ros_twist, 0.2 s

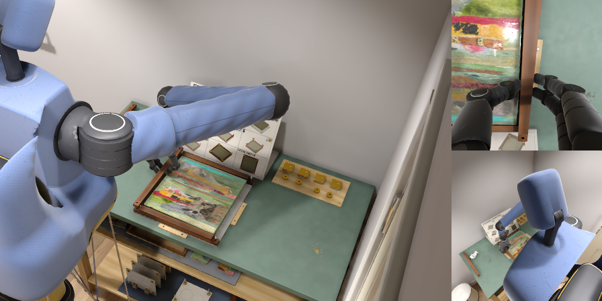R 570 -81 59, 0 5 -100, -1 100 5, 18, tips 0 -21 176, 15 20 178, -15 19 177. Base. Camera -646 -861 1571, 66 28 -70, 43 -90 5

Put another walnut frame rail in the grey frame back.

twist: {linear: {x: -0.003, y: 0.006, z: -0.007}, angular: {x: 0.00, y: 0.00, z: 0.00}}
gripper: {position: 0.003}
thumb: {thumb_x: 0.000, thumb_y: -0.043, thumb_z: 0.020}
index: {index_x: 0.000, index_y: 0.032, index_z: 0.009}
middle: {middle_x: 0.000, middle_y: 0.044, middle_z: 0.019}
cmd_vel: {linear: {x: 0.000, y: 0.000}, angular: {z: 0.00}}
